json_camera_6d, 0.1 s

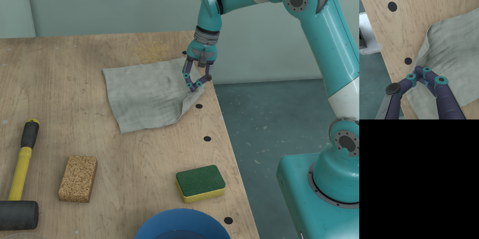R 36 -87 1254, -21 84 51, -98 -19 -10, 0, tips 0 -3 122, 10 -1 123, -10 2 123. Camera 840, 4 -73 -68
{"arm": {"position": [0.036, -0.087, 1.254], "rotation": [-0.013, 0.516, -0.856, -0.978, -0.187, -0.097], "gripper": 0.000, "thumb": [0.000, -0.003, 0.122], "index": [0.010, -0.001, 0.123], "middle": [-0.010, 0.002, 0.123]}}

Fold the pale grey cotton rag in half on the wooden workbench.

{"arm": {"position": [0.004, -0.106, 1.256], "rotation": [0.085, 0.588, -0.804, -0.986, -0.067, -0.153], "gripper": 0.000, "thumb": [0.000, 0.009, 0.115], "index": [0.010, -0.012, 0.117], "middle": [-0.010, -0.008, 0.118]}}
